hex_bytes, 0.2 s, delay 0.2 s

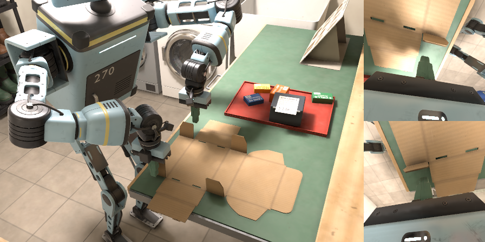R -129 785 804, 0 100 0, 89 0 -45, 0. L 13 782 1079, 0 100 0, -90 0 44, 0. Base. Camera 1662, -3 59 81, 100 5 0

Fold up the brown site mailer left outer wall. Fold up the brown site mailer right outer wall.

6B593E76F800800800FFF6EF6EB78B800800800FFB800800800
